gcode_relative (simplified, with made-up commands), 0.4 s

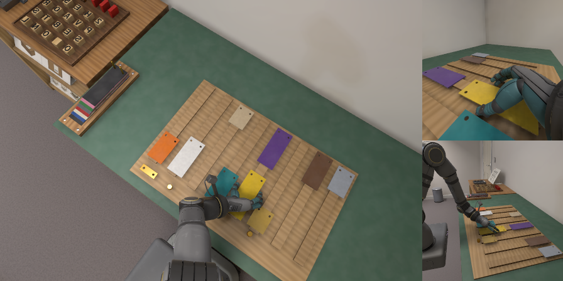R 445 44 876, 73 4 -69, 15 -98 10, 63, tips 12 2 105, 18 77 105, 3 77 106. Base. Camera 246 82 1702, 30 17 -94, 58 -81 4

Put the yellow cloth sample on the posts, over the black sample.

G91 G1 X-0.4 Y-0.5 Z-1.7 A0.0 B0.0 C0.0 S57.0
M100 (thumb) 0.0 4.5 0.0
M100 (index) 0.0 -5.2 0.0
M100 (middle) 0.0 -5.0 0.0
